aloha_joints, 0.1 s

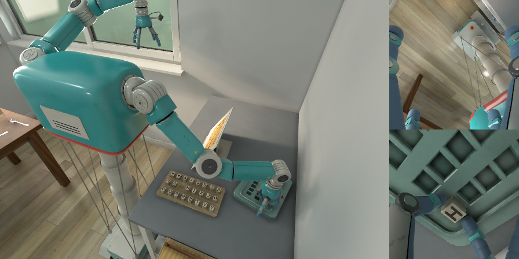R joints -8 41 52 52 31 -84 41, 108 -764 42, -1 1 -100, -26 -97 -1, 29, tips 0 -21 123, 93 0 111, 0 21 124, -91 0 113. L joints 115 24 -68 70 -67 104 -16, 418 -16 567, 0 0 -100, 0 -100 0, 126, tips 0 73 123, 73 0 123, 0 -73 123, -73 0 123. Torso joints 673. Base. Camera -476 -656 894, 70 30 -65, 39 -92 0
[2.012, 0.426, -1.191, 1.216, -1.169, 1.813, -0.274, 1.00, 0.000, 0.073, 0.123, 0.073, 0.000, 0.123, 0.000, -0.073, 0.123, -0.073, 0.000, 0.123, -0.140, 0.723, 0.904, 0.912, 0.540, -1.473, 0.720, 0.23, 0.000, -0.021, 0.123, 0.093, 0.000, 0.111, 0.000, 0.021, 0.124, -0.091, 0.000, 0.113, 0.673, 0.000, 0.000, 0.000]

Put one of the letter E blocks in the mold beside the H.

[2.012, 0.427, -1.191, 1.217, -1.169, 1.813, -0.273, 1.00, 0.000, 0.073, 0.123, 0.073, 0.000, 0.123, 0.000, -0.073, 0.123, -0.073, 0.000, 0.123, -0.156, 0.722, 0.912, 0.967, 0.547, -1.517, 0.737, 0.23, 0.000, -0.022, 0.124, 0.096, 0.000, 0.108, 0.000, 0.022, 0.124, -0.097, 0.000, 0.108, 0.673, 0.000, 0.000, 0.000]
